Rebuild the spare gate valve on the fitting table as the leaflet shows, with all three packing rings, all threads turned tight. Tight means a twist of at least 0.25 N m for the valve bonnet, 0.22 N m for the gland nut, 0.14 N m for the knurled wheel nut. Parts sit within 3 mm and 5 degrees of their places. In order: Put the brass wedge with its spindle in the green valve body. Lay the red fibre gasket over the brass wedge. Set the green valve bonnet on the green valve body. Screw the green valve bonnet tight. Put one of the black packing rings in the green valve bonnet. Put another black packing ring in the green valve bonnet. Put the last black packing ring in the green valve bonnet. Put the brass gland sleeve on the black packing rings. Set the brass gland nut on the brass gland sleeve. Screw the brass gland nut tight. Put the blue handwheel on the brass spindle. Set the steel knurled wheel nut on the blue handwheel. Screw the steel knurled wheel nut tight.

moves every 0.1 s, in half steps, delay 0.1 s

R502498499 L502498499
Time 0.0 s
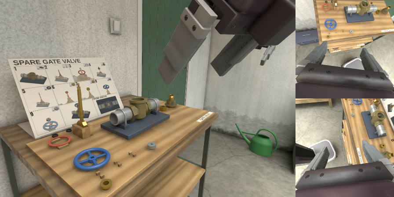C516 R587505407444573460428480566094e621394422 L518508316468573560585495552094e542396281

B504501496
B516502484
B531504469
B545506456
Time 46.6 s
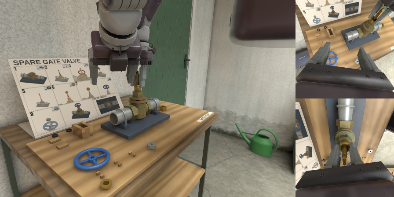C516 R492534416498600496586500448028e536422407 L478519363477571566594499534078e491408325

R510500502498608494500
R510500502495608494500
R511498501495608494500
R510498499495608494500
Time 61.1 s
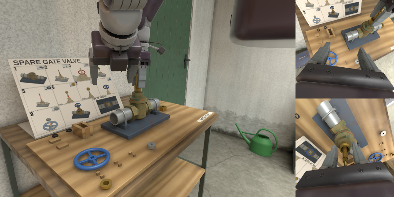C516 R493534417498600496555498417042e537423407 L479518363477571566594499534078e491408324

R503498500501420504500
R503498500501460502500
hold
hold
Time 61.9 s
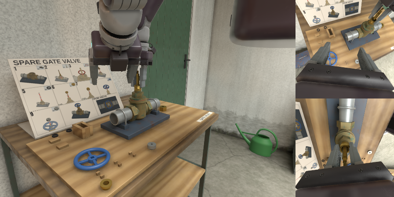C516 R493534417498600496591500459028e537423407 L478518363477571566594499534078e491408324

R506500498500512500500
R506500498500532497500
R506500500499536498500
R506500500499522498500
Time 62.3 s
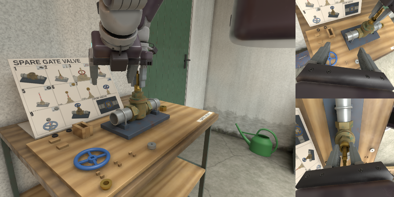C516 R493534417499600496585499447028e537423407 L478519363477571566594499534078e491408324

hold
hold
R506498500499546498500
R506498500497582497500
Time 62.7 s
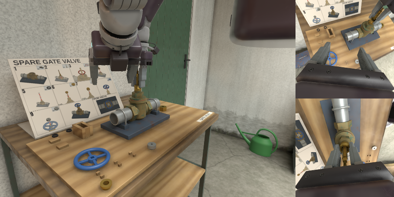C516 R493534417499600496580499440027e537423407 L479518363477571566594499534078e491408325

R504498499499566498500
R504498499499528498500
hold
hold
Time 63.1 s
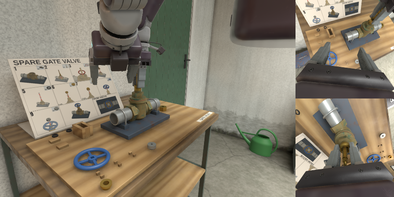C516 R493534417498600497553498415028e537423407 L479518363477571566594499534078e491408325

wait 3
R504498499
hold
hold
R504498499497544497500
R504498499496582495500
R504498499497564497500
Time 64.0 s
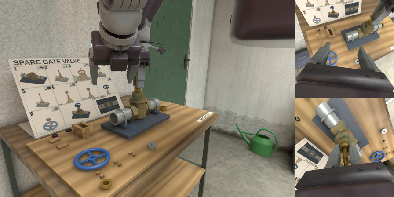C516 R493534417498600497534497406028e537422407 L479518363477571566594499534078e491408324

hold
hold
hold
R503498500496546498500
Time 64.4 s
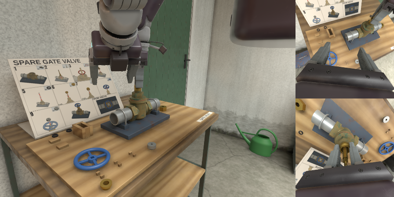C516 R493534417498600497516497401028e537422406 L479518363477571566594499534078e491408324

R503498500496584498500
R503498500497564497500
R501498502499526498500
hold
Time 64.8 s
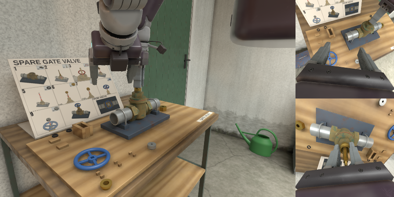C516 R493534416499600497477496403028e537422406 L479518363477571566594499534078e491408324

R501498502498502501500
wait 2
R501498502497546500500
R501498502496582498500
R503500503497564500500
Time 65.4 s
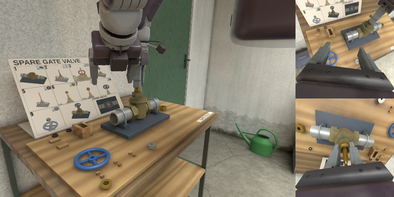C516 R493534416499600497465496407028e536422406 L479518363477571566594499534078e491408325

R503500503497526500500
hold
hold
R505500503501502502515
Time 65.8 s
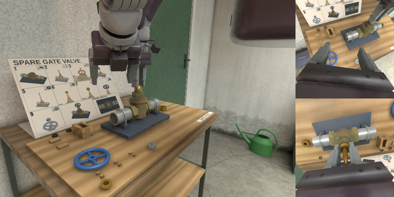C516 R493534416499600496440496420027e536423407 L478518363477571566594499534078e491408325

hold
hold
hold
R502494499
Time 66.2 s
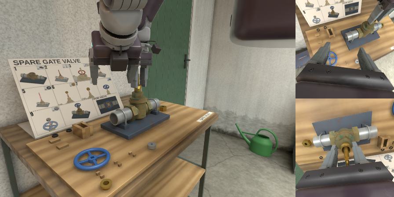C516 R493534417498600496439496421042e537422407 L479518363477571566594499534078e491408325

R502476499500506500500
R502452499499512498500
R502424499499520498500
R503410503498526501496
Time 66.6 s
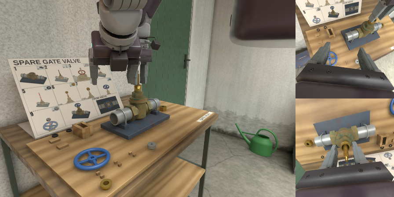C516 R493530417499600496436496423042e538419406 L478519363477571566594499534078e491408325

R504422517500530503500
R506448532498534504500
R505480540498536507500
R504500541499536508500
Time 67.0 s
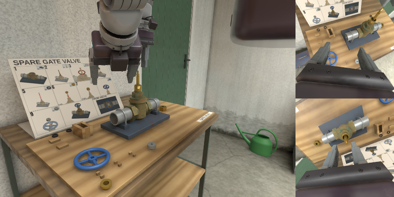C516 R493515420496600496421495439038e543408407 L479518363477571566594499534078e491408324

R504510539499536511500
R505512533499536511500
R506516532498536513500
R505520530498536513500
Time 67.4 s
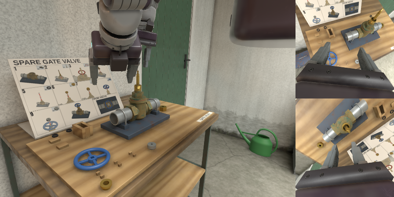C516 R493516428488599498408488462038e545408411 L478518363477571566594499534078e491408325

R503520531496536514500
R504522529495536512500
R504522529495536512500
R504524529493536514500
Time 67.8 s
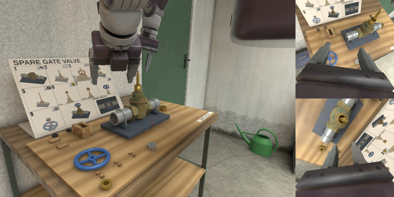C516 R494521434479598499403479488038e546411415 L479518363477571566594499534078e491408324

R504524526493536514500
R504524526493536514500
R504524526490534513500
R504524526490534513500
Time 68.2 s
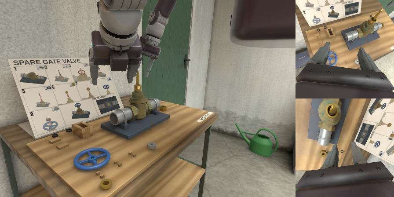C516 R494526440470595501406470515038e548415419 L479518363477571566594499534078e491408324

R504524526489534515500
R502524524489534515500
R502524524489534515500
R502524524489534515500
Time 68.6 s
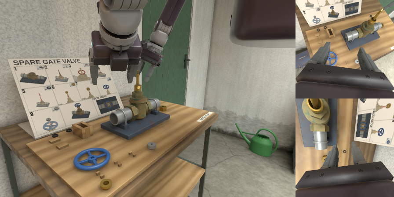C516 R494532445461592502416464541038e551422422 L479518363477571566594499534078e491408324

R502524524486532515500
R502526524485532516500
R502526524485532516500
R502524524485532516500
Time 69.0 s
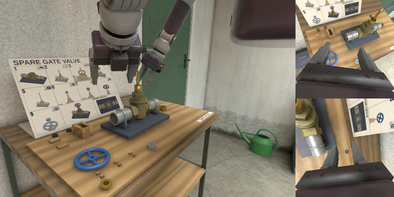C516 R494538450453588504433461563038e555431424 L479518363477571566594499534078e491408324

R504524523483532514500
R504526523483532514500
R502526524483530514500
R502526524482530516500
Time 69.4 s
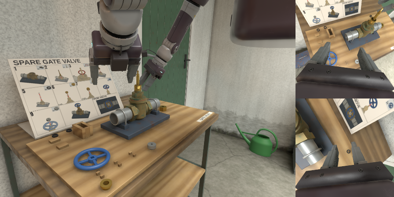C516 R494544456445583506454464581038e559440426 L479518363477571566594499534078e491408324

R504526523480530517500
R504524523480530517500
R504526523480528517500
R504526523480528517500
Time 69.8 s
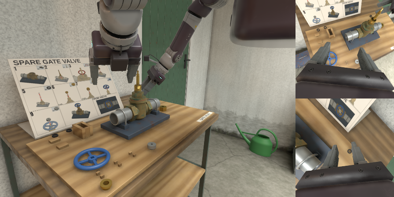C516 R495550461437578507477473594038e561449428 L479518363477571566594499534078e491408324

R503526521479528515500
R503524521479526515500
R504524523479524515500
R504522520479524515500
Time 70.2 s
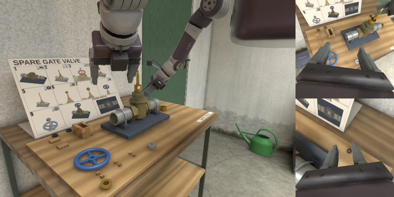C516 R495556466431572509499487599038e563458431 L479518363477571566594499534078e491408324

R505516515484518512500
R502510509489512509500
R501504504
R503502500498502501500
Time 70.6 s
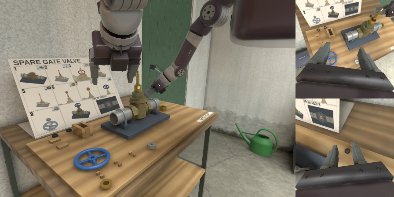C516 R495560469426567510513500599038e564464433 L479518363477571566594499534078e491408324

hold
R502498499
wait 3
R499496498
hold
hold
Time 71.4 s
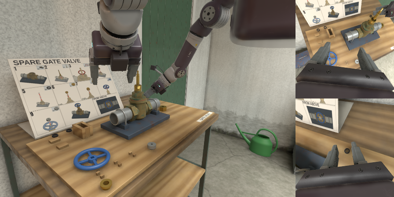C516 R495560469426566510514501599038e564465433 L479518363477571566594499534078e491408324

hold
R500510500 Le513502500
R496522501
R494530502
R493530504
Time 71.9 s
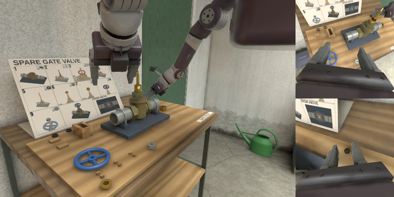C516 R494563469426566510514501599038e564468433 L479519363477571566594499534078e493408324

R496532501
R496524501
R499514498
R502508499
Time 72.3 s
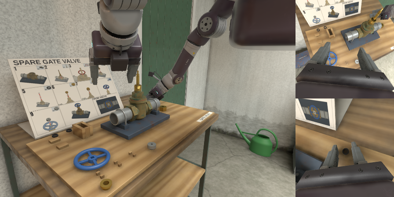C516 R492569470426566510514501599038e563475434 L479518363477571566594499534078e493408324

hold
hold
hold
R502498499500500500477
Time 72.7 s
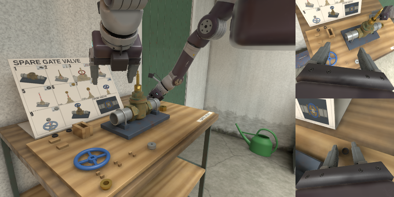C516 R492570470426566510514501599038e563476434 L479518363477571566594499534078e493408324

hold
hold
hold
R502488499
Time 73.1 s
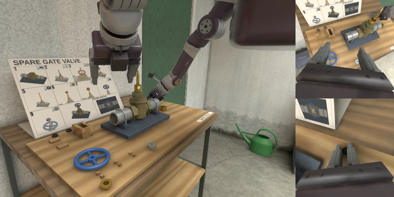C516 R492570470426566510514501599019e563476434 L479518363477571566594499534078e493408324

R500470497502496499495
R498450489502492499500
R499432474500490500500
R499420459499486498500
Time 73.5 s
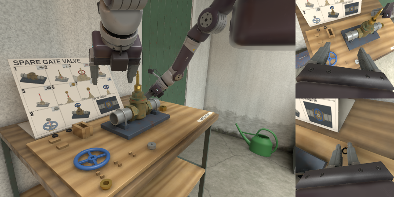C516 R492563469426567508511500599019e563470434 L479518363477571566594499534078e493408324

R497414444499484498500
R496412434497484500500
R497414429498484501500
R498416428498484501500
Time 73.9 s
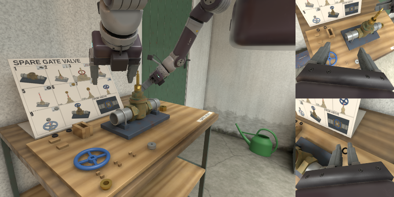C516 R491545457426567501501500600019e563452430 L479518363477571566594499534078e492408324

R497416426497482500500
R497416426497482500500
R497416426498484501500
R499420422498484501500
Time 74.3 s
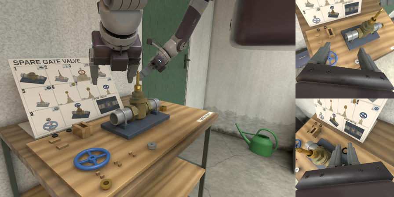C516 R491528443426567492490500600019e565435422 L479518363477571566594499534078e492408324

R498422418498482501500
R498432415498482501500
R498450412498484501500
R499474422498488501500
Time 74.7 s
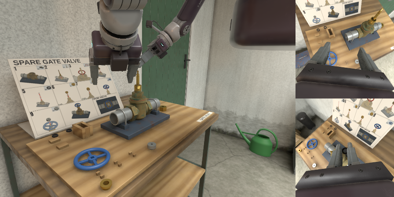C516 R490513426427566484479500598019e568421413 L479518363477571566594499534078e492408324

R499496443498490501500
R501508467
R501506486
hold
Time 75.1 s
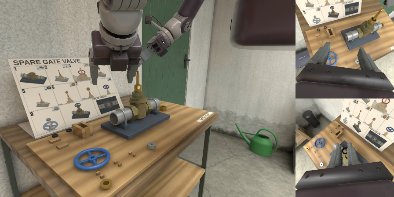C516 R490513416427566480474501597019e569419408 L479518363477571566594499534078e492408324

hold
hold
hold
R503498500
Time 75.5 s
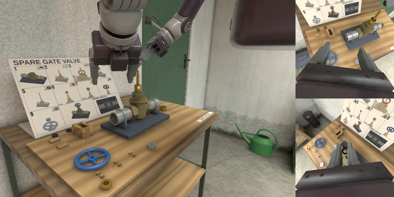C516 R490513415427566480474501597019e569419407 L479518363477571566594499534078e492408324

hold
R504498502
hold
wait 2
R504514502500498500500e488506508
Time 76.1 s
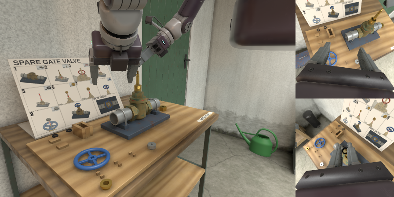C516 R490513416427566480474501597019e569419407 L479518363477571566594499534078e492408324

R505530503e481514514
R505538503500500500500e482522513
R504538502
R504536499
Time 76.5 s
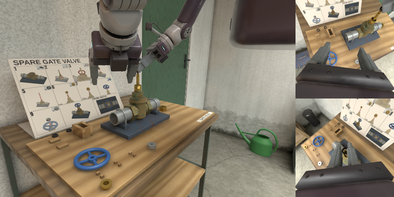C516 R490519416428566479473501596019e566422410 L478519363477571566594499534078e492408324

R504536499
R504540499e482528510
R503538500e481524511
R503524500
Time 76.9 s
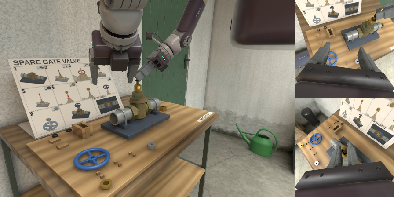C516 R491527416428566479473501596019e563428411 L479518363477571566594499534078e492408324

R503510500502500499516
R503502500
hold
hold
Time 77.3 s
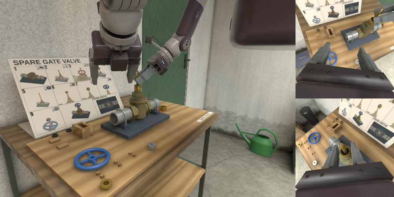C516 R491530416428566479473500596035e561430412 L479518363477571566594499534078e492408324

hold
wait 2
R515486503 L488508505501498502460
R532474507 L471522512501496502500
R549460514 L453536519501494502500
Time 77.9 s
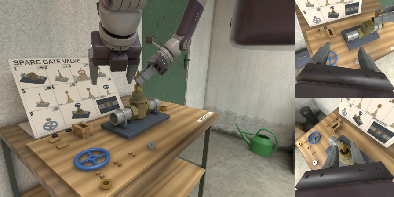C516 R492529417428566480473500596035e562429412 L477519364476571566594500534073e492409325

R562454520 L438544527501492502500
R576462530499508498500e543450513 L428552530501492502500e480530517
R586476539499516496500e543456513 L424556531501492502500
R592486545500522494500e544464515 L423558530503490503500
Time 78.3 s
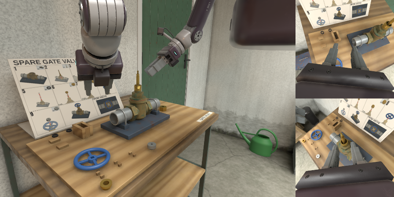C516 R504521421428567481475501597035e570420414 L465529369473570566592499539038e486419329

R593494550502524493500e543470516 L421556531503490503500
R593498550502526493500e543476516 L421556531503490503500
R591498551500528494500e541480520 L420556529503490503500e464572523
R589498548502526496500e541486517 L421556531503490503500
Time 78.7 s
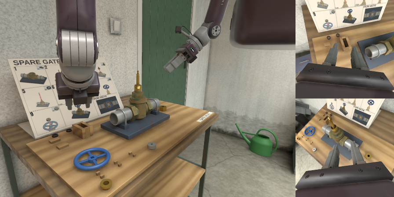C516 R523519431428569494492501600035e580413417 L448542376468569565590500544038e480434333

R579500543502524496500e539488514 L423556530503490503500
R561500532500518497500 L427554529503490503500
R542498522500512497500 L431546525503492503500
R523498512502508499500 L448536519501494502500
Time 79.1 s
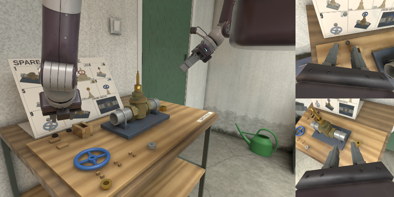C516 R538519439430571506509500600035e588411420 L431554382464567565587500549038e475450337

L465524512501494502500
L481510506
hold
hold
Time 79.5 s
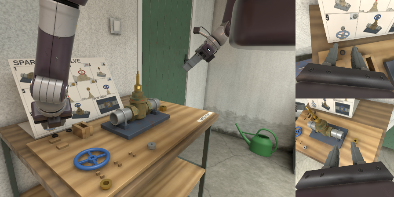C516 R541519441430571509512500599035e589410420 L423560385461566564585499552038e474459338

hold
hold
L498516504
L497532508
L497540508
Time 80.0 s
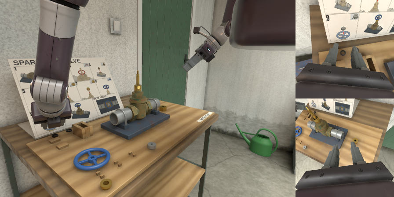C516 R541519441430571509512500599035e589410420 L422561386461566564585500553038e474461338

L495536507
L500524503
L500510500
L502502499
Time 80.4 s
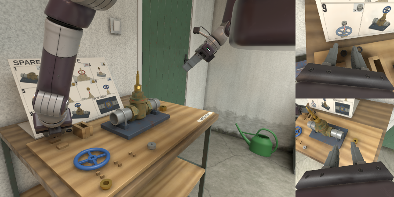C516 R541519441431571509512500599035e589410420 L422569387461566564585500552038e475470339

hold
hold
L502498499500500500477
hold
